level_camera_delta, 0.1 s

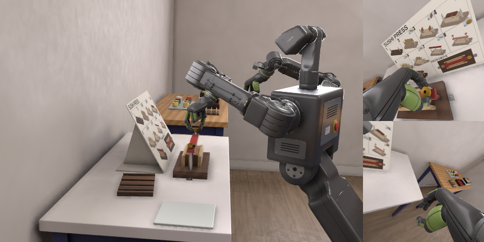R 336 295 1898, -2 100 -2, -63 0 78, 22, tips 15 28 124, 24 65 126, 7 65 125, -10 40 66, -22 39 60. L 68 385 1691, 0 100 1, 97 0 24, 23, tips 16 -26 124, 24 -63 126, 7 -65 125, -10 -43 56, -22 -41 51. Base. Camera 528, 0 21 98, 100 -2 0

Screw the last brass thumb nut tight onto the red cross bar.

R500500500500500500499t500500500i500500500m500500500r500500500l500500500 L500504500500500500485t501489497i499505498m500506498r500501500l501501501 B500500500
